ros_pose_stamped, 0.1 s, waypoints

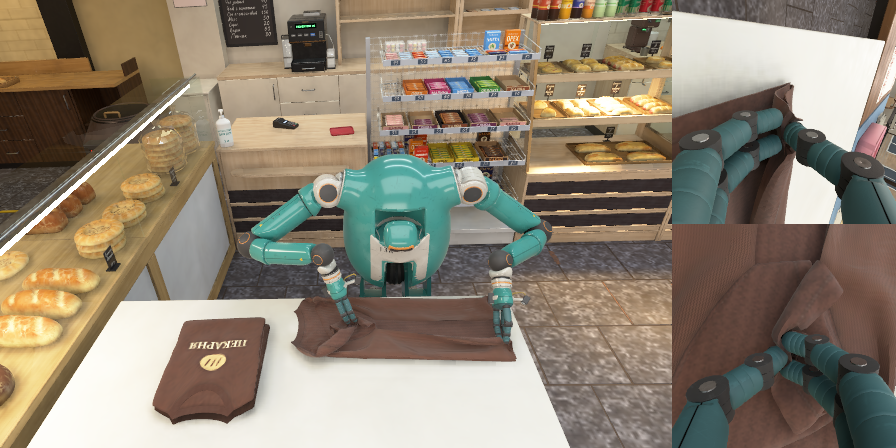R 318 -170 878, 24 34 -91, 95 11 29, 0, tips 0 -6 146, 12 7 148, -12 4 147. L 410 295 881, 77 -5 -64, 64 2 77, 0, tips 0 7 147, 12 -9 146, -12 -8 147. Base. Camera 1369 -116 1910, -84 -6 -54, -4 100 -5
right_pose: {position: {x: 0.3180, y: -0.1696, z: 0.8779}, orientation: {x: -0.632, y: -0.746, z: -0.212, w: 0.017}}
right_gripper: {position: 0.0000}
right_thumb: {thumb_x: 0.0000, thumb_y: -0.0057, thumb_z: 0.1462}
right_index: {index_x: 0.0115, index_y: 0.0066, index_z: 0.1483}
right_middle: {middle_x: -0.0115, middle_y: 0.0038, middle_z: 0.1466}
left_pose: {position: {x: 0.4100, y: 0.2948, z: 0.8807}, orientation: {x: 0.639, y: 0.640, z: 0.281, w: 0.321}}
left_gripper: {position: 0.0000}
left_thumb: {thumb_x: 0.0000, thumb_y: 0.0075, thumb_z: 0.1466}
left_index: {index_x: 0.0115, index_y: -0.0092, index_z: 0.1465}
left_middle: {middle_x: -0.0115, middle_y: -0.0083, middle_z: 0.1470}
base: {forward: 0.0000, left: 0.0000, turn_left: 0.000}

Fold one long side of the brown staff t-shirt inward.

right_pose: {position: {x: 0.3178, y: -0.1697, z: 0.8781}, orientation: {x: -0.633, y: -0.745, z: -0.212, w: 0.017}}
right_thumb: {thumb_x: 0.0000, thumb_y: -0.0066, thumb_z: 0.1417}
right_index: {index_x: 0.0115, index_y: 0.0081, index_z: 0.1438}
right_middle: {middle_x: -0.0115, middle_y: 0.0088, middle_z: 0.1441}
left_pose: {position: {x: 0.4100, y: 0.2948, z: 0.8828}, orientation: {x: 0.643, y: 0.637, z: 0.278, w: 0.321}}
left_thumb: {thumb_x: 0.0000, thumb_y: 0.0045, thumb_z: 0.1416}
left_index: {index_x: 0.0115, index_y: -0.0077, index_z: 0.1440}
left_middle: {middle_x: -0.0115, middle_y: -0.0073, middle_z: 0.1440}
base: {forward: 0.0001, left: 0.0000, turn_left: 0.000}
